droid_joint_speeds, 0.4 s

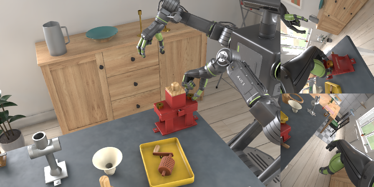R joints 113 50 -76 108 83 -96 56, 469 -203 225, 0 -1 -100, 100 1 0, 73, tips 15 3 124, 24 90 125, 6 91 125, -10 40 66, -21 40 59. L joints 87 40 -62 128 73 -79 2, 415 56 131, 46 11 -88, -25 97 -1, 13, tips 15 -26 124, 15 -64 125, 7 -44 74, -10 -40 66, -21 -39 59. Torso joints 323. Base. Camera 870 861 779, -24 -79 -56, -93 35 -8

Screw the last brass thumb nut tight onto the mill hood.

[0.01, 0.00, 0.00, 0.01, 0.01, -0.01, 0.01, 0.24, 0.000, 0.000, 0.000, 0.000, 0.000, 0.000, 0.000, 0.000, 0.000, 0.000, 0.000, 0.000, 0.000, 0.000, 0.000, 0.00, 0.00, 0.00, 0.01, 0.00, -0.01, 0.01, 1.00, 0.006, -0.048, -0.021, 0.008, 0.045, -0.021, 0.000, 0.000, -0.009, 0.000, 0.000, -0.009, 0.002, -0.003, -0.005, 0.000, 0.000, 0.000, 0.000]
